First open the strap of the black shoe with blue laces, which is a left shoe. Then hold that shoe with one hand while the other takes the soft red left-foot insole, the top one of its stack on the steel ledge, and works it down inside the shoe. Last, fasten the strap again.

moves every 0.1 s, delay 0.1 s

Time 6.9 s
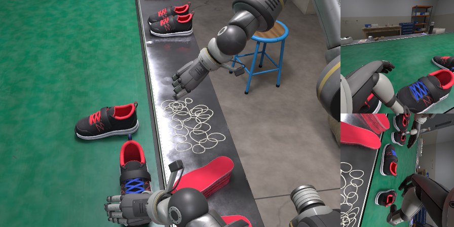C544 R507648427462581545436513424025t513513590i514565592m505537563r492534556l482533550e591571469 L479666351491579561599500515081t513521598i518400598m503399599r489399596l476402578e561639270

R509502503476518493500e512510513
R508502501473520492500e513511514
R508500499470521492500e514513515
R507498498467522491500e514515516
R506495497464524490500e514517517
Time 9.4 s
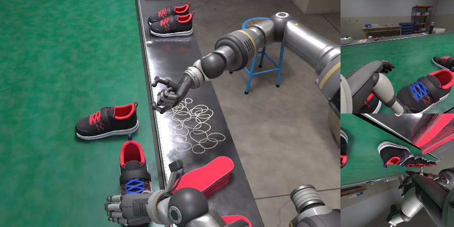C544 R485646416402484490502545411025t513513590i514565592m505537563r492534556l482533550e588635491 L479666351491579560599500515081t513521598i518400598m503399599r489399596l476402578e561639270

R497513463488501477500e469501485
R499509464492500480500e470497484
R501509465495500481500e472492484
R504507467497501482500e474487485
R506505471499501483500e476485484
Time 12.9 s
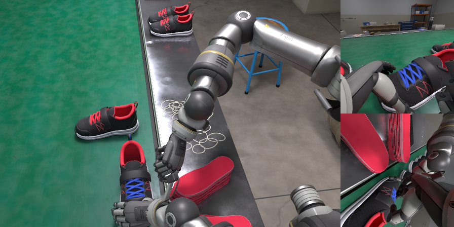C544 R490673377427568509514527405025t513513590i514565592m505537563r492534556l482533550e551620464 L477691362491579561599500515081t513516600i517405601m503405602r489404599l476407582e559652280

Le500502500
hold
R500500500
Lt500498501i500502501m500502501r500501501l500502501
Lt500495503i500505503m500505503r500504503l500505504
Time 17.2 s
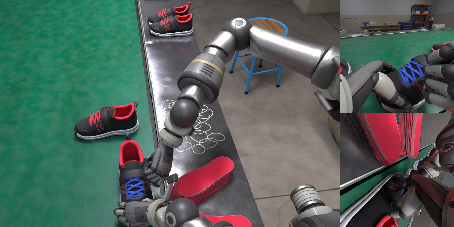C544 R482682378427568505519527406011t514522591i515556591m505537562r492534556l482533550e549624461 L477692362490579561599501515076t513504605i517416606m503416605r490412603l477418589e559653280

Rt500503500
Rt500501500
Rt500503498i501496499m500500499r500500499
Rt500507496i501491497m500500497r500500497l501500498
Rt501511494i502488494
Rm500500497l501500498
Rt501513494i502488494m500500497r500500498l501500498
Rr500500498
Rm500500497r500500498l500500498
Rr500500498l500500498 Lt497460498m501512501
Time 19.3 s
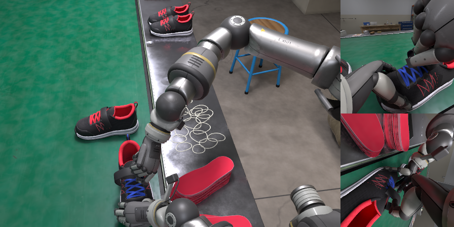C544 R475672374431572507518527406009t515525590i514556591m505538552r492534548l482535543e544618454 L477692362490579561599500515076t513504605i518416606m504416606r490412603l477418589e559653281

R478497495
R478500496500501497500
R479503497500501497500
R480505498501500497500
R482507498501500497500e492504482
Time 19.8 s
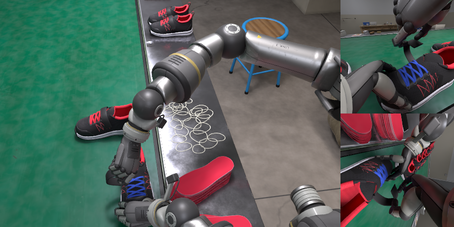C544 R464670371436576509518527405009t514525590i514556591m505538552r491535548l482535543e539620444 L478692362490578561599500515076t513504605i518417606m504416606r490412603l477418589e559653281

R485508499501501498500 L499501499500500500500
R488508500
R494506500501500499500
hold
R500504501
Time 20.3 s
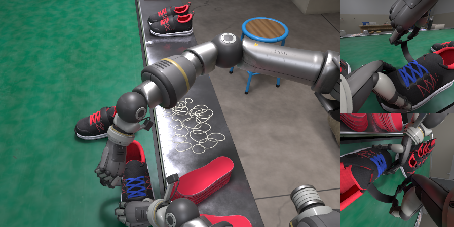C544 R457672370438578510519527406009t514525590i514556591m505538552r491535548l482535543e536622437 L478692362491578561599500514076t512505605i518417606m504416606r490412603l477418589e558653280

R500504501500500500500 Lt499460498r500502500l501502501
R500501500
hold
R500501500
hold
R500500500
hold
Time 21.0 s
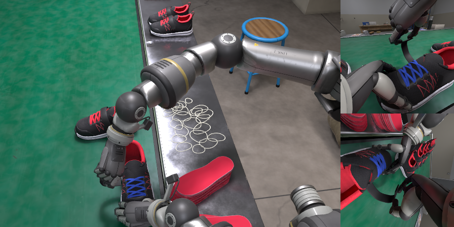C544 R456671370438578510519527406009t514525590i514555591m505538552r491535548l482535543e536622437 L478692362491578561599500514076t513504605i518417606m504416606r490412602l478418589e559653280

R499501500
L499501500
Lt500460498m499513500r500504501l500502501
hold
Rt503510496i502490496r500501499
R501502501t501504498i501496498
R501504501t500499500i500501500r500499500
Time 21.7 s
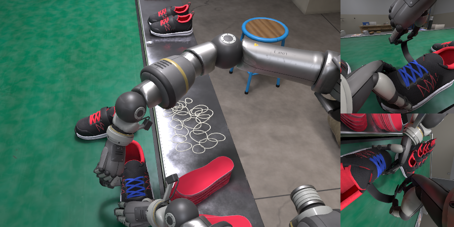C544 R456671370438578510519527406009t514525590i515555591m505538552r491535547l482535543e536622436 L477692362491579561599500514076t513504605i518417606m503416606r490412603l477418589e558653280

R500505501r500499500
R500504501t500499500
Rt501499500i500501500
Rt500497501i499502500
Rt500493500i499506500m500499502r500500501l500500501
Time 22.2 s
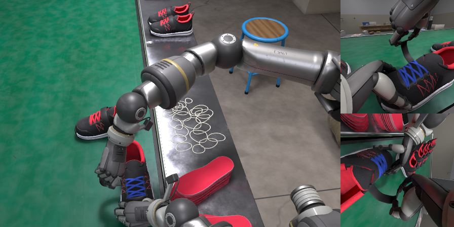C544 R457672371438578510519527406011t513523590i514557591m505538552r491535547l482535543e537622437 L477692362491578561599500514076t513505605i518417606m503416606r490412603l477418589e558653280

Rt500490500i499510500m500499505r500499505l500499503
Rt499491500m500499507
Rt499494500m500499506l500499504
Rm500500505r500500502
Rr500500502l501499503
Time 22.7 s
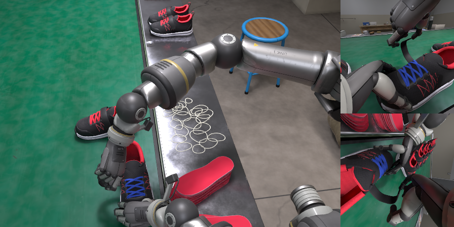C544 R457672371438578510519527406027t513512591i513567591m505536559r491534552l482533546e537622437 L477692362491579561599501515076t513504605i518417606m503416606r489412603l477418589e558653280

hold
R500500500r500500502
R504496501l500500501
R509490502
R512486502
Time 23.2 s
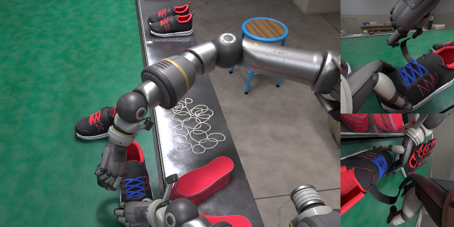C544 R457671371438578510519527406028t512511591i513568591m505537562r492533555l482532549e537622438 L477692362490579561599500515076t513504605i518417606m503416606r489412603l477418589e558653280

R512485502
R508491501
hold
hold
hold
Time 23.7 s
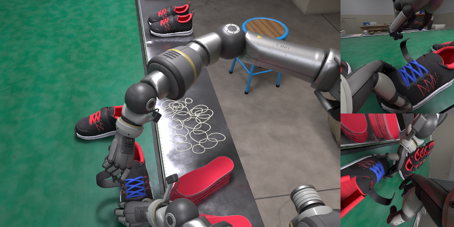C544 R462666372438578510519527406028t512511591i513568591m505537562r491534555l482533550e539618442 L477692362490579561599501515076t513504605i518417606m503416606r489412603l477418589e558653280

R500500500
hold
hold
hold
hold
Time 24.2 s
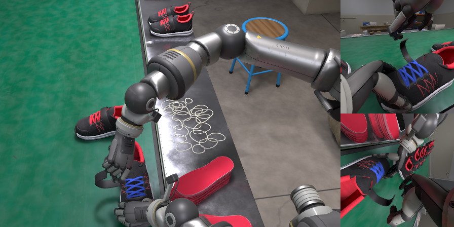C544 R462666372438578510519527406028t512511591i513568591m505537562r491534555l482533550e539618442 L477692362490579561599501515076t513504605i518417606m503416606r489412603l477418589e558653280

hold
hold
hold
hold
hold
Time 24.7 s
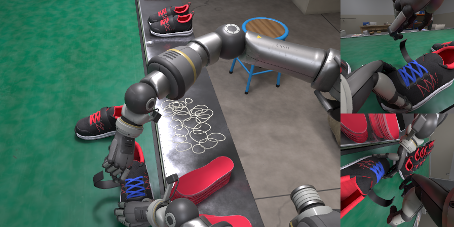C544 R462666372438578510519527406028t512511591i513568591m505537562r491534555l482533550e539618442 L477692362490579561599501515076t513504605i518417606m503416606r489412603l477418589e558653280

hold
hold
hold
hold
hold
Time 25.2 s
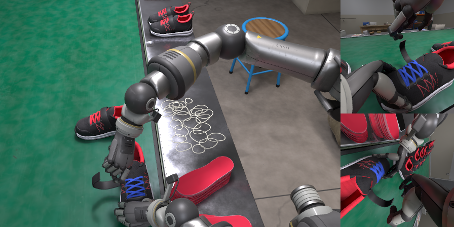C544 R462666372438578510519527406028t512511591i513568591m505537562r491534555l482533550e539618442 L477692362490579561599501515076t513504605i518417606m503416606r489412603l477418589e558653280

hold
hold
hold
hold
R509496506500500499500t501502500i500498501 Lt501460498i499523501m501512500l499502501
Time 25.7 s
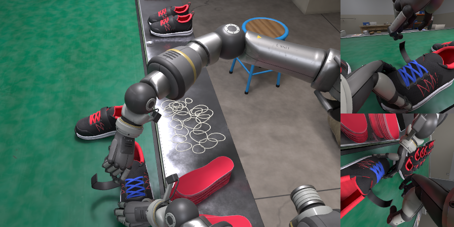C544 R462666372438578510519527406028t512511591i513568591m505537562r491534555l482533550e539618442 L477692362490579561599501515076t513504605i518417606m503416606r489412603l477418589e558653280

R520491514500501498500t501505500i500495501e511489521
R531485522500501497500t501505500e518485531
R540483526500501496500t500502499i500498499e523488538
R542484525499503495500t501505499i501495498m500500499r500500499l500500499e525492538
R540487521496507493500t500499500i500499500m500500501r500500501l500500501e524493532
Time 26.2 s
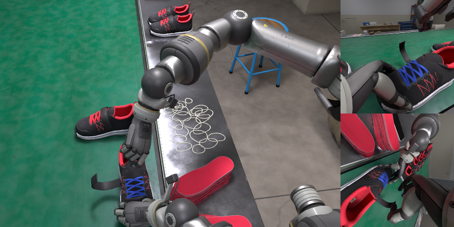C544 R475660380441580511519527405022t513516590i513563592m505537562r491534555l482533550e546613455 L477692362491579561599501515076t514505605i518417606m504416606r489412603l476419589e559653280

R535490513490512490500t500499500i500498500l501500500e522497527
R532494507485517488500t500504499i501494499m500500499r500501499l501501499e520502524 Lt500460498l501502501
R530497504483519487500t500501500i500501500m501500500r500501500l500501500e520506523
R529497503483519487500m501500500l500500501e521506522
R530496503483519487500t500498501m500500501r500500501e522504520
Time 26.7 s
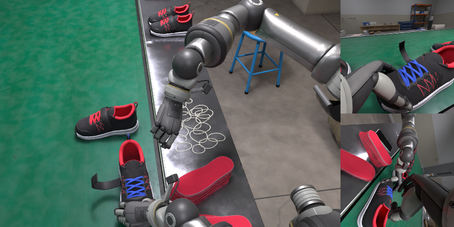C544 R495655387460591505497505400016t513519590i514558590m505537562r492534555l482533549e558613471 L477692362491578561599500515076t514505605i518417606m504416606r490412603l477419589e558653280

R530497503483520487500e524506521
R530497503483520487500
R529498503484518488500
R524498502487515490500
R517498501490511492500
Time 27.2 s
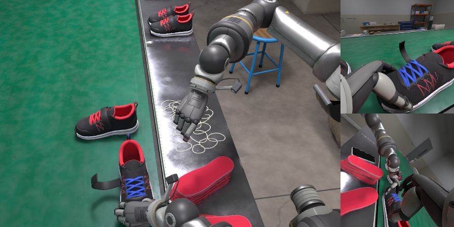C544 R513654389481597485460479411020t513517591i514562591m505537563r492534556l482533550e572617482 L477692362491579561599500515076t514505605i518417606m504416606r490412603l477419589e558653280

R508499501495506496500 Lt499460498r501503500l501501500
hold
R500501500
hold
hold
Lr501504501
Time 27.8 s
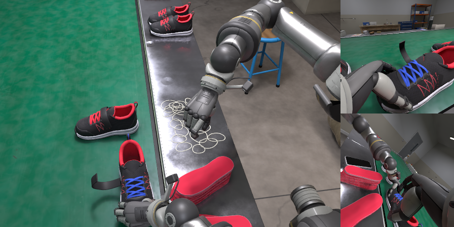C544 R518653389486597478449474418020t513517591i514562591m505537563r492534556l482533550e576619485 L477692362491579561599500515076t513505605i518417606m504416606r490412602l478419589e558653280

R500501500 L500502500
R499502500e501495499 L500503500e503497503
R499502500500500499500e502490498 L500503500500500499500e505492507
Re503486497 L500503500e507490510
R500502500e504484497 Le509488512
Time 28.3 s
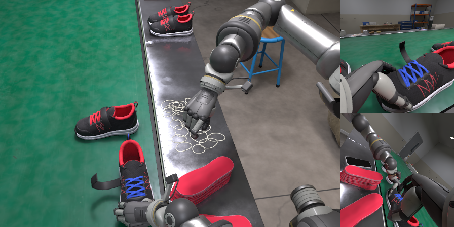C544 R518653389487597478449475418020t513517591i514562591m505537563r492534556l482533550e576616485 L477692362491579561599500515076t513505605i518417606m504416606r490413602l478419589e559651282

Re504482496 L500504500e511486515
Re504481495 Le511484518
Re504480494 Le511483519
R500502500500500500500e504481494 L500503500e511484520
R500501500e504483494 L500502500e510486520
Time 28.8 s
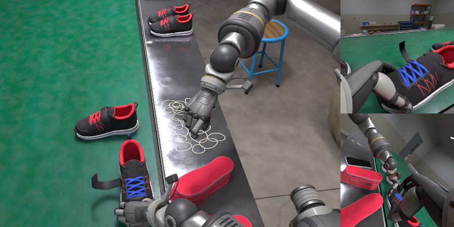C544 R518654389487597478449475418020t513517591i514562591m505537563r492534556l482533550e579606482 L477692362491579561599500514076t513505605i518418606m504416606r490413602l478419589e565642290

R500500501e503486495 L500501500e509489518
Re503489496 L500501499500500500500e507491515
R499499500 L499500499e505494510
Le502498505
hold
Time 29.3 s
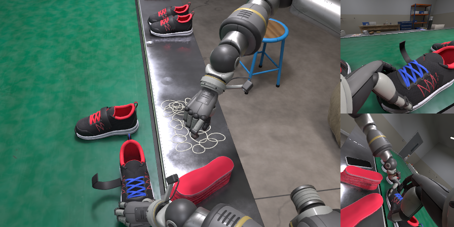C544 R518653389487597478449475418020t513517591i514562591m505537563r492534556l482533550e580599480 L477692362491579561599500514076t513505605i518418606m504416606r490413602l478419589e569636299

hold
R500499500
L500500500
R501500500500501501500
R508508502499504502500
R517518504497508503500e514515512
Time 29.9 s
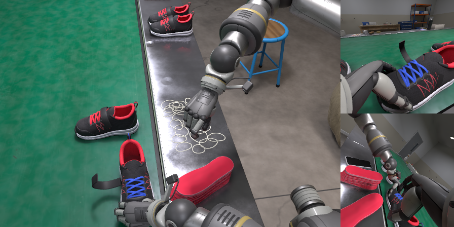C544 R518654389486597479449474418020t513517591i514562591m505537563r492534556l482533550e580599480 L477692362491578561599500514076t513505605i518417606m504416606r490413602l478419589e569637299

R522522505496510503500e519526516
R523523506496511504500e522533515
R524525507496512504500e523533513
R525526507496513505500
R526527507496513505500
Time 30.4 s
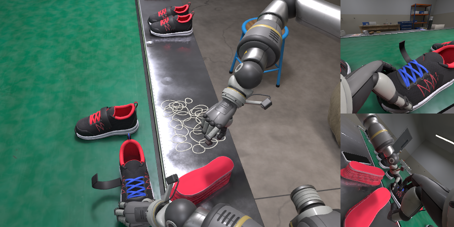C544 R530666392476594475436466431020t513517591i514562591m505537563r492534556l482533550e590613487 L477692362491578561599500514076t514505605i518417606m504416606r490413602l478419589e569637299

R528528507496514505500
R525525506496512505500
R514514503497507503500
hold
hold
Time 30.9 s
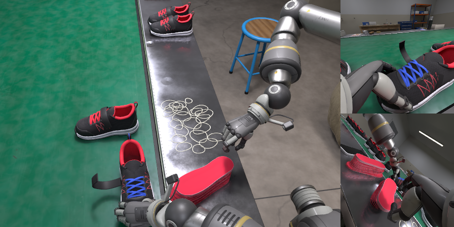C544 R542678395464590475426456449020t513517591i514562591m505537563r492534556l482533550e599623490 L477692362491578561599500514076t513505605i518417606m504416606r490413602l478419589e569637299

R501510499 Lr499504501l501500500
R502519499500501500500
R503522499
R503520499
R501513500
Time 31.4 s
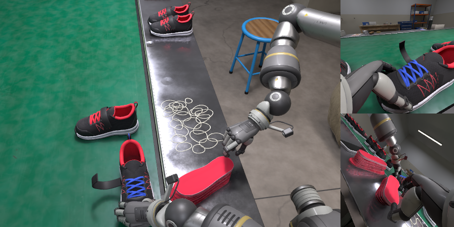C544 R543685395463590475426456450020t513517591i514562591m505537563r492534556l482533550e598626489 L477692362491578561599500514076t513505605i518417606m504416606r489413602l478418589e569637299

hold
hold
R500500500500501500500
hold
hold
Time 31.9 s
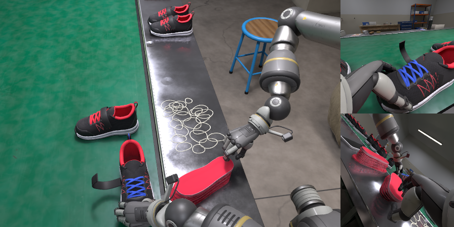C544 R543688395463590476425456451020t513517591i514562591m505537563r492534556l482533550e597628488 L477692362491578561599500514076t513505605i518417606m504416606r489413602l478418589e569637299

hold
R499503499
R499505499500499500500
R499506499 Lm499512500r501504501l500499500
R499505500
R498505499
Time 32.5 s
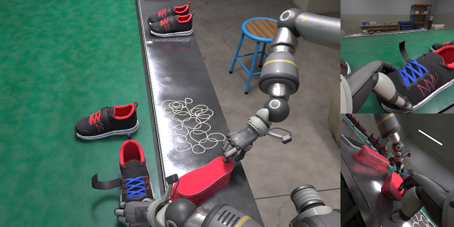C544 R543690394463590475426456450020t513517591i514562591m505537563r492534556l482533550e597629487 L477692362491578561599500514076t513505605i518417606m504416606r490413603l478418589e569637299

R498506499
R499506499
R499505499
Ri500500501
R499500500
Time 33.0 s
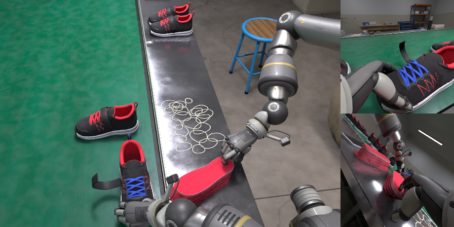C544 R542692394463589475426455450019t513517591i514561590m505537563r492534556l482533550e596631487 L478692362491578561599500514076t513505605i518417606m503416606r490413603l478418589e569637299

Ri499502503
R499501500
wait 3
R500502501i499502502
R502502502
R503502503 Lm501512500l499500500
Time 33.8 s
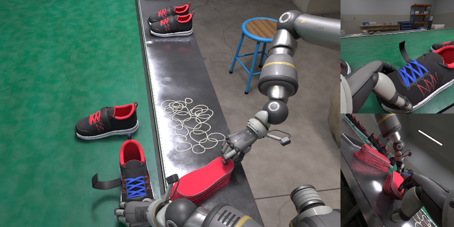C544 R543692394463589475426455450020t513517591i514562592m505537563r492534556l482533550e597631487 L478692362491578561599500514076t513505605i518417606m503416606r490413603l478418589e569637299

R504502504i500501500
R505502504i500499500
R505502504i500497499
R505501504i501496499
R503500503i501495499
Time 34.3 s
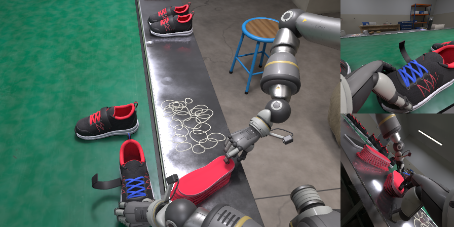C544 R545692396463589475426455450022t513517591i513566593m505537563r492534556l482533550e599630488 L477692362491578561599500514076t513505605i518417606m504416606r490413603l477419589e569637299

R500499501i501495499
R496499497i501495499
R492500494i500495499
R489501493i500497499
R489501493
